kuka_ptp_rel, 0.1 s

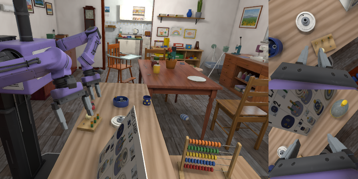R joints 124 92 69 124 44 109 37, 446 -413 1002, 31 -15 -94, -63 -77 -9, 94. L joints 114 17 68 114 68 68 39, 424 -50 926, 28 -20 -94, -65 -76 -3, 34. Torso joints 716. Base. Camera 643 -925 1328, 0 93 -37, 100 2 5

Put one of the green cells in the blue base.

R: PTP_REL {A1 0.02, A2 0.03, A3 0.02, A4 0.07, A5 -0.03, A6 0.05, A7 0.01}
L: PTP_REL {A1 -1.38, A2 -1.01, A3 -0.64, A4 -1.18, A5 -0.27, A6 -0.54, A7 -0.04}
